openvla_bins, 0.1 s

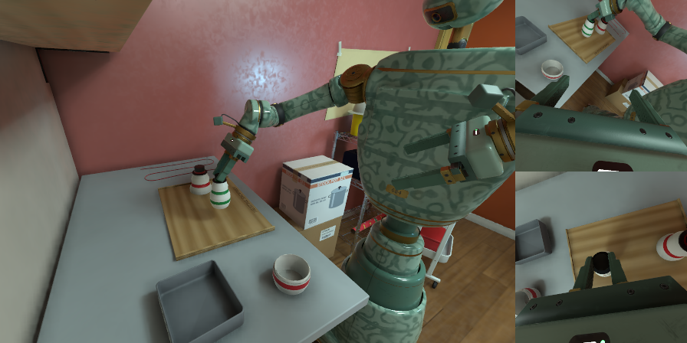R -113 9 682, -54 84 10, -44 -38 81, 27. L 281 -14 434, -58 25 77, 56 -57 60, 110. Base. Camera 449, 3 -91 -41

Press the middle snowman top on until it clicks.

142 133 116 129 118 123 37 128 128 128 128 128 128 255 128 128 128
